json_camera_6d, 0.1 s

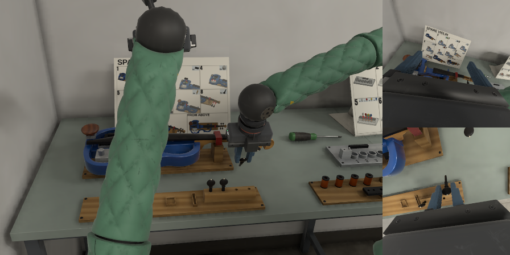R 144 84 981, -5 69 72, 99 -4 10, 22. L -66 -186 806, -7 -13 99, 99 -9 6, 110. Base. Camera 1503, 1 -88 -47
{"right": {"position": [0.144, 0.084, 0.981], "rotation": [-0.098, -0.725, 0.681, 0.994, -0.038, 0.103], "gripper": 0.022}, "left": {"position": [-0.066, -0.186, 0.806], "rotation": [-0.080, -0.988, -0.133, 0.994, -0.088, 0.059], "gripper": 0.110}, "base": [0.000, 0.000, 0.000]}

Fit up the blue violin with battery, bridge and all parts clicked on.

{"right": {"position": [0.157, 0.082, 1.002], "rotation": [-0.090, -0.832, 0.548, 0.994, -0.040, 0.103], "gripper": 0.000}, "left": {"position": [-0.066, -0.186, 0.806], "rotation": [-0.080, -0.988, -0.133, 0.994, -0.088, 0.059], "gripper": 0.110}, "base": [0.000, 0.000, 0.000]}
